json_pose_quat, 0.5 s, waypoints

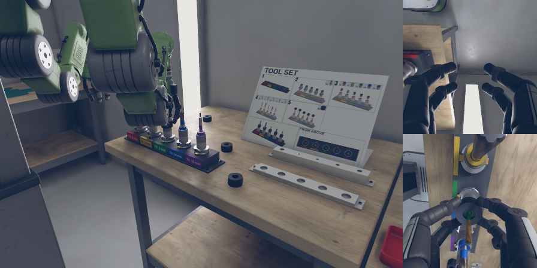R 417 101 113, 0 0 -100, 99 15 0, 22, tips 19 -20 146, 18 18 146, -18 18 146, -18 -20 146. L 360 457 160, 14 0 -99, 0 100 0, 42, tips 18 29 146, 18 -29 146, -18 -29 147, -18 29 147. Base. Camera -162 -595 425, 68 63 -38, 66 -75 -4
{"right": {"position": [0.417, 0.101, 0.113], "rotation": [0.002, -0.654, -0.757, -0.001], "gripper": 0.022, "thumb": [0.019, -0.020, 0.146], "index": [0.018, 0.018, 0.146], "middle": [-0.018, 0.018, 0.146], "ring": [-0.018, -0.020, 0.146]}, "left": {"position": [0.360, 0.457, 0.160], "rotation": [0.069, 0.001, 0.998, 0.000], "gripper": 0.042, "thumb": [0.018, 0.029, 0.146], "index": [0.018, -0.029, 0.146], "middle": [-0.018, -0.029, 0.147], "ring": [-0.018, 0.029, 0.147]}, "base": [0.000, 0.000, 0.000]}

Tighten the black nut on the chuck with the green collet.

{"right": {"position": [0.417, 0.101, 0.112], "rotation": [-0.001, -0.263, -0.965, -0.001], "gripper": 0.030, "thumb": [0.019, -0.023, 0.146], "index": [0.018, 0.023, 0.146], "middle": [-0.018, 0.023, 0.146], "ring": [-0.018, -0.024, 0.146]}, "left": {"position": [0.360, 0.456, 0.160], "rotation": [0.069, 0.001, 0.998, 0.001]}, "base": [-0.001, 0.001, 0.000]}
